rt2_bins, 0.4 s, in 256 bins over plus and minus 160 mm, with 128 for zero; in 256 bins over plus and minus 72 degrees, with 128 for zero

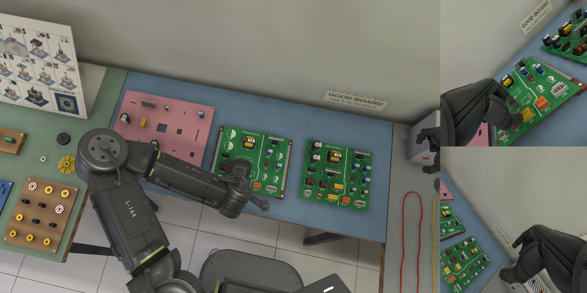R 439 -200 357, 0 0 -100, 97 26 0, 29, tips 13 10 104, 12 68 105, 6 37 63, -8 34 56, -18 32 50. L 390 134 62, -1 -2 -100, -100 0 1, 4, tips 12 -27 104, 14 -49 105, 5 -37 53, -9 -36 47, -18 -35 43. Base. Camera 152 145 1009, 31 7 -95, 22 -98 0

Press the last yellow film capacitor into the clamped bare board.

0 128 128 128 128 128 128 162 128 128 128 128 128 128 128 128 128 128 128 128 128 128 128 149 199 132 129 128 128 189 128 134 129 128 121 128 128 128 133 128 130 134 128 129 130 128 128 128
